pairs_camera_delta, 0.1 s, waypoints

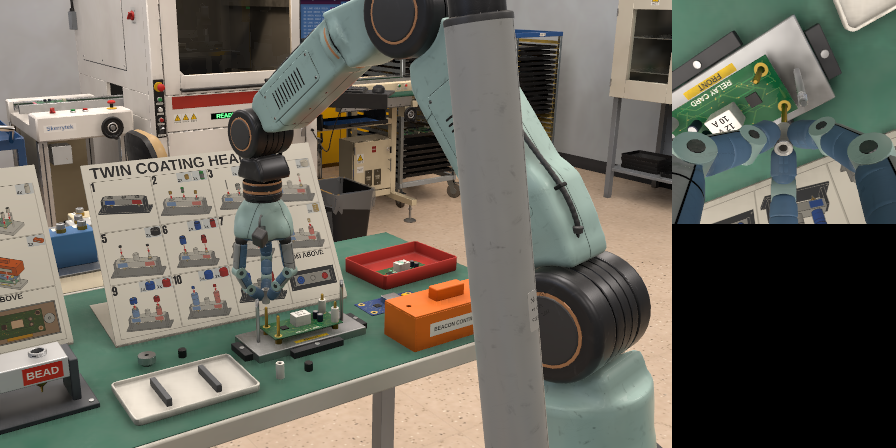R -111 104 1197, 0 96 29, -88 -13 45, 7, tips 0 -12 146, 10 6 146, -10 6 146. Base. Camera 1394, 0 -96 -29

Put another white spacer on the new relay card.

position x=-1 y=+18 z=+5 grip=-7 thumb thumb_x=+0 thumb_y=+6 thumb_z=-3 index index_x=-8 index_y=-5 index_z=-5 middle middle_x=+9 middle_y=-5 middle_z=-5 | base forward=+0 left=-1 turn_left=+0.0
